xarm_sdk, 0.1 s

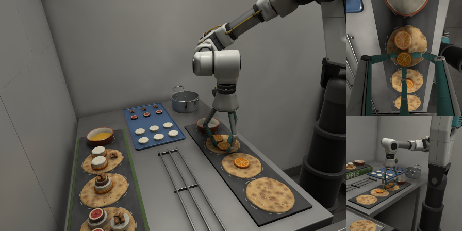R 373 -125 28, 0 0 -100, -81 58 0, 46, tips 0 -29 199, 25 15 199, -25 15 199. Base. Camera 757 447 499, -30 -84 -45, -93 37 -7
arm.set_servo_cartesian([372.6, -125.4, 28.2, -180.0, -0.1, -125.8])
arm.set_gripper_position(222)
arm.move_thumb(0.0, -29.5, 199.2)
arm.move_index(25.3, 14.9, 199.3)
arm.move_middle(-24.8, 14.6, 199.3)
base.move(0.0, 0.0, 0.0)

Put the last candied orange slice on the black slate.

arm.set_servo_cartesian([373.5, -126.3, 28.1, -179.9, -0.1, -125.8])
arm.set_gripper_position(149)
arm.move_thumb(0.0, -27.5, 198.2)
arm.move_index(22.3, 11.9, 198.3)
arm.move_middle(-21.8, 12.6, 198.3)
